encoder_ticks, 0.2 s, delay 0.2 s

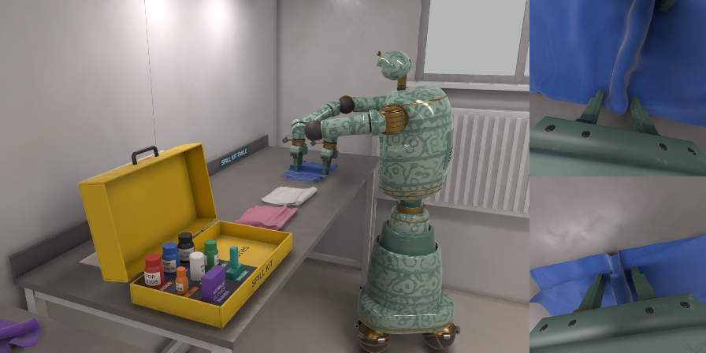R joints 100 -7 -118 52 -94 81 -147, 564 29 14, 1 0 -100, -1 -100 0, 46. L joints 91 18 -101 110 100 -97 125, 415 29 16, 13 0 -99, 1 -100 0, 47. Torso joints 289. Base. Camera -260 2138 667, 41 -86 -30, -90 -43 -1
3188,1970,702,2643,976,2964,373,46,3079,2257,902,3302,3181,945,3471,47,289,0,0,2048

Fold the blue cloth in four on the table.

3185,1976,704,2652,976,2958,378,40,3078,2255,896,3306,3179,942,3479,39,289,0,0,2048
